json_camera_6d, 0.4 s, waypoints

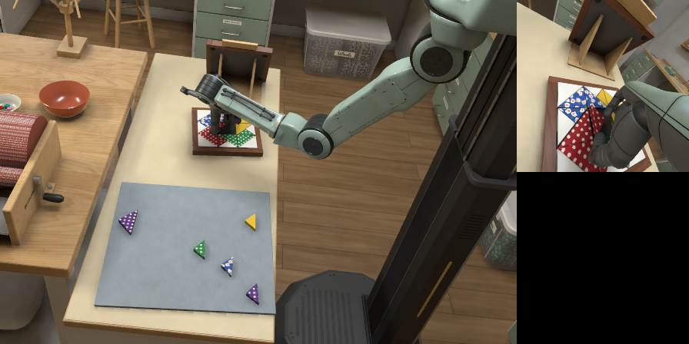R -117 -144 1789, -13 72 68, 53 -53 66, 21, tips 22 28 129, 23 83 131, 8 53 80, -13 50 71. Base. Camera 1169, 13 -72 -68
{"arm": {"position": [-0.117, -0.144, 1.789], "rotation": [-0.838, -0.446, 0.315, 0.531, -0.533, 0.659], "gripper": 0.021, "thumb": [0.022, 0.028, 0.129], "index": [0.023, 0.083, 0.131], "middle": [0.008, 0.053, 0.080], "ring": [-0.013, 0.050, 0.071]}, "base": [0.000, 0.000, 0.000]}

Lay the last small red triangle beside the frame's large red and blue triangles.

{"arm": {"position": [-0.115, -0.139, 1.795], "rotation": [-0.838, -0.446, 0.314, 0.530, -0.533, 0.659], "gripper": 0.017, "thumb": [0.022, 0.029, 0.128], "index": [0.023, 0.080, 0.130], "middle": [0.008, 0.053, 0.080], "ring": [-0.013, 0.050, 0.071]}, "base": [0.000, 0.000, 0.000]}
